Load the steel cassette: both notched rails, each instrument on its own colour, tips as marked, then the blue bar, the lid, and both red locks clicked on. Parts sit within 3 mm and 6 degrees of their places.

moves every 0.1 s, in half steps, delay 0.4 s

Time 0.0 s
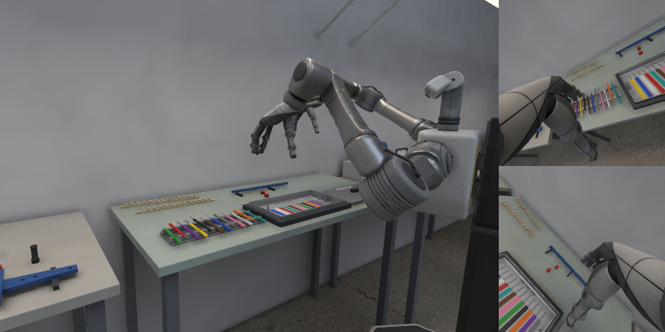C511 R560520589500600500423500564104t509490633i525612635m507613635r489613631e646484628 L518528469500600500577500436104t509510633i525388635m506387635r489387631e571536396

R503498500 L503498500
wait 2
Re496498501 Le502498499
R504500499
Re497494502 Le503496498
Re497494502 L504500499e503496498
Re495490504 Le505494496
Re494490505 Le505494496
Re494488505 Le505492496
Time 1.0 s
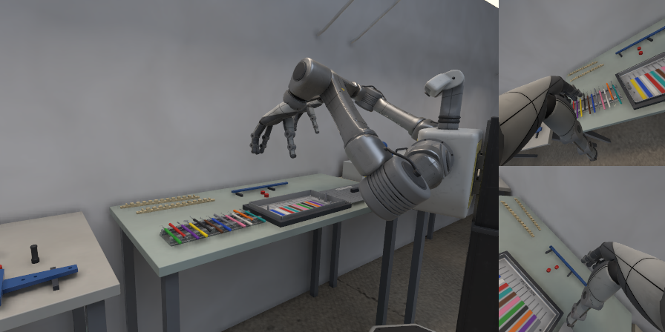C511 R560520589500600500423500564104t509490633i525612635m507613635r489613631e645483629 L518528469500600500577500436104t509510633i525388635m506387635r489387631e571536396

Re494488505 Le508492497
Re494486505 Le508492497
Re494484505 Le508490497
Re494484505 Le509488495
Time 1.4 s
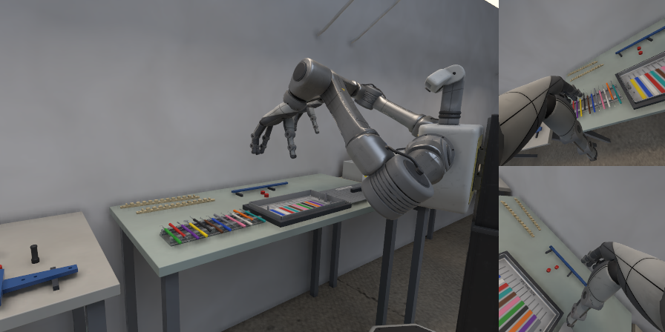C511 R560520589500600500423500564104t509490633i525612635m507613635r489613631e645481630 L518528469500600500577500436104t509510633i525388635m506387635r489387631e572535396

R504500502e494482505 Le511488494
Re494480505 Le512486496
Re492480506 Le512486496
Re492480506 L504500502e512484496
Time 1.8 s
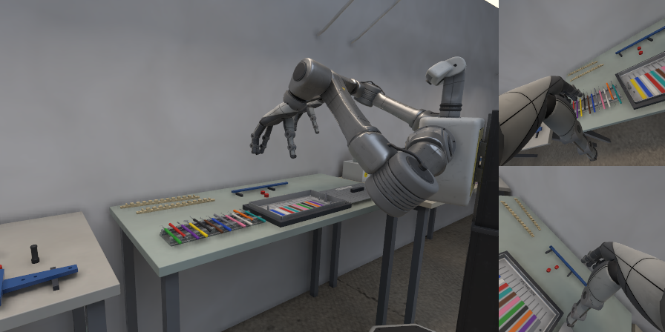C511 R560520589500600500423500564104t509490633i525612635m507613635r489613631e645478631 L518528469500600500577500436104t509510633i525388635m506387635r489387631e574533395

Re491482505 Le513486497
Re491480505 Le513484497
Re491480505 Le515482496
Re492480503 Le515482496
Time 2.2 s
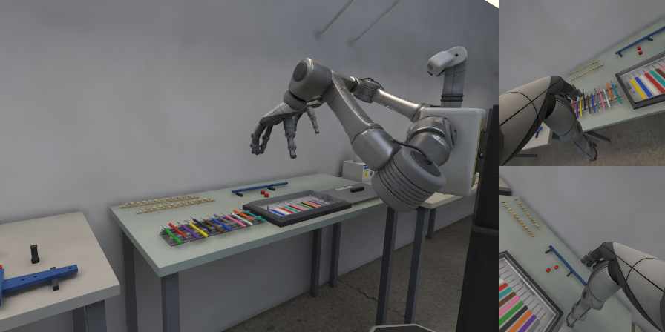C511 R560520589500600500423500564104t509490633i525612635m507613635r489613631e644473632 L518528469500600500577500436104t509510633i525388635m506387635r489387631e576531394

Re492482503 Le513484497
Re491482502 Le512484499
Re491482502 Le513484500
Re491482502 Le514482499
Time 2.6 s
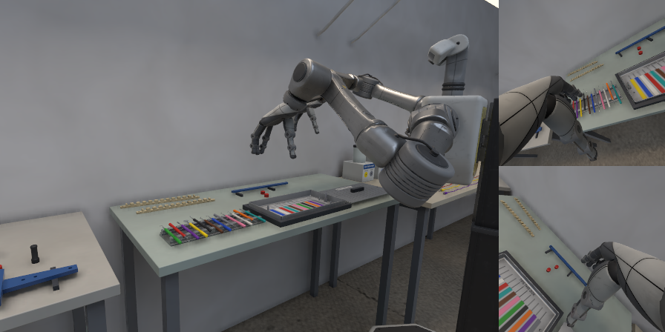C511 R560520589500600500423500564104t509490633i525612635m507613635r489613631e643469634 L518529469500600500577500436104t509510633i525388635m506387635r489387631e579527393

Re491482502 Le514480499
Re491482502 Le514482499
Re491482502 Le513482500
Re491482502 Le514482502
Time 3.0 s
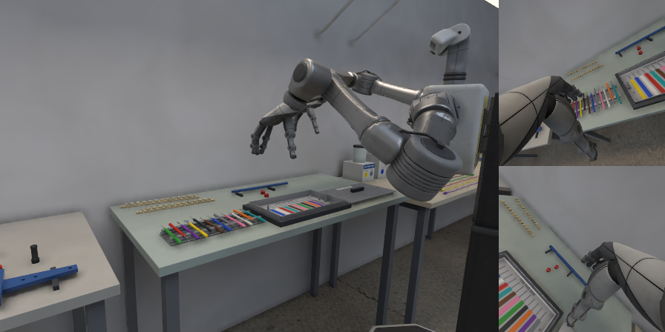C511 R560520589500600500423500564104t509490633i525612635m507613635r489613631e642465635 L518528469500600500576500436104t509510633i525388635m506387635r489387631e582524393

Re490482500 Le516478500
Re490480500 Le516478500
Re492482499 Le514478502
R504498499e492482499 Le512480503
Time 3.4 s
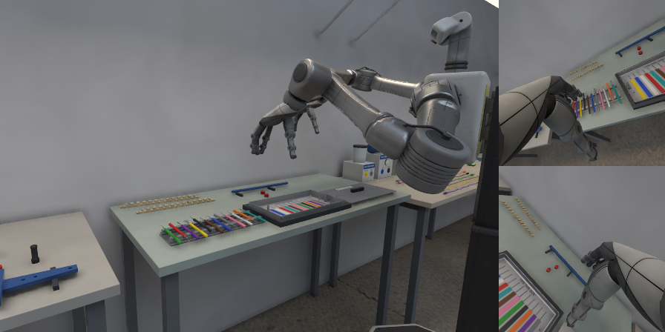C511 R560520589500600500423500564104t509490633i525612635m507613635r489613631e641460635 L518529469500600500577500436104t509510633i525388635m506387635r489387631e585520392

Re492484499 Le512480503
Re492484499 Le514480504
Re492482499 L504496499e514478504
Re492482499 Le514478504
